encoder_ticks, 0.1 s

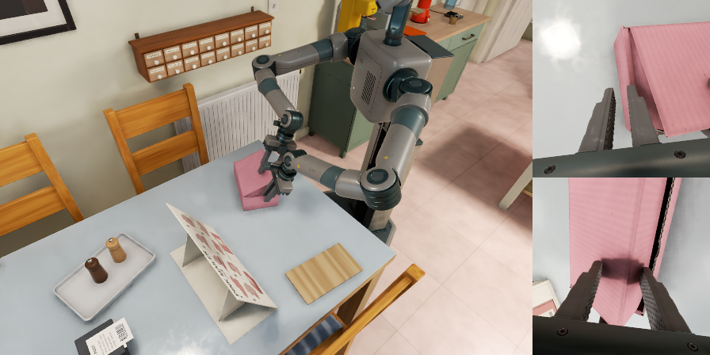R joints 80 5 -100 104 -127 82 15, 565 114 128, 39 8 -92, -92 3 -39, 51. L joints 78 52 -103 116 56 -54 76, 592 220 91, 34 -23 -91, -1 -97 24, 17. Torso joints 757. Base. Camera 834 1105 1100, -19 -69 -70, -97 24 2
2954,2101,910,3227,606,2984,2219,51,2931,2645,877,3370,2684,1435,2917,17,757,0,0,2048

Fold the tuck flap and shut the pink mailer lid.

2941,2099,907,3205,614,2970,2203,58,2927,2640,875,3367,2678,1432,2921,17,756,0,0,2048
